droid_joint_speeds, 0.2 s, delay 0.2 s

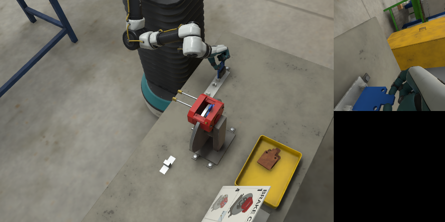R joints 5 28 118 61 -80 -81, 452 -232 855, 50 0 -87, 0 100 0, 6, tips 18 31 107, 18 61 108, 6 44 64, -10 41 57, -22 41 52. Torso joints 346. Base. Camera 853 -1031 1950, -38 37 -85, 82 55 -13

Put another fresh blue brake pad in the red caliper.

[0.62, -0.37, -0.24, -0.28, -0.48, 0.14, 1.00, 0.000, 0.000, 0.000, 0.000, 0.000, 0.000, 0.000, 0.000, 0.000, 0.002, 0.009, -0.004, 0.000, 0.000, 0.000, 0.000, 0.000, 0.000, 0.00]
